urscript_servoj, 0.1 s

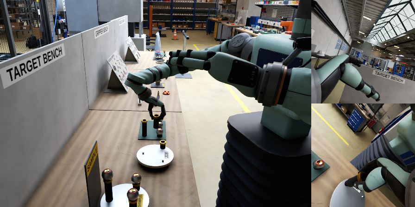R joints 41 57 -45 83 152 -141 -74, 371 -330 181, 0 1 -100, -94 35 0, 19, tips 13 22 104, 20 53 105, 6 53 106. L joints 28 65 1 110 114 -39 53, 483 239 569, 19 -95 -23, -92 -10 -37, 81, tips 13 10 103, 18 -89 104, 3 -89 105. Torso joints 458. Base. Camera 677 619 672, -28 -88 -39, -96 29 2
servoj([0.7164, 0.9949, -0.7840, 1.4489, 2.6553, -2.4595, -1.2903]) # right
rq_move(196) # right
set_thumb([0.013, 0.022, 0.104]) # right
set_index([0.020, 0.053, 0.105]) # right
set_middle([0.006, 0.053, 0.106]) # right
servoj([0.4891, 1.1300, 0.0167, 1.9239, 1.9881, -0.6830, 0.9256]) # left
rq_move(0) # left
set_thumb([0.013, 0.010, 0.103]) # left
set_index([0.018, -0.089, 0.104]) # left
set_middle([0.003, -0.089, 0.105]) # left
set_torso([0.458])
set_base([0.000, 0.000, 0.0000])

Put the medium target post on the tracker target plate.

servoj([0.9243, 0.9124, -1.0996, 1.5005, 2.6070, -2.4477, -1.5386]) # right
rq_move(243) # right
set_thumb([0.013, 0.031, 0.102]) # right
set_index([0.019, 0.050, 0.104]) # right
set_middle([0.005, 0.046, 0.103]) # right
servoj([0.4874, 1.1308, 0.0190, 1.9255, 1.9895, -0.6831, 0.9257]) # left
set_base([0.000, 0.000, 0.0003])
